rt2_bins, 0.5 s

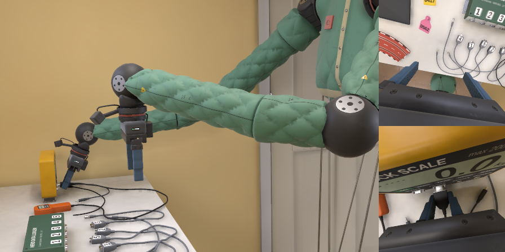R 981 -530 40, 45 0 -89, 1 -100 0, 30. L 804 214 250, 0 0 -100, 0 -100 0, 110. Base. Camera 945 1407 533, -22 -96 -15, -97 23 -3

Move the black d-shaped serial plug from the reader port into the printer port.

0 136 128 128 128 128 128 255 128 128 128 128 128 128 0 128 128 128
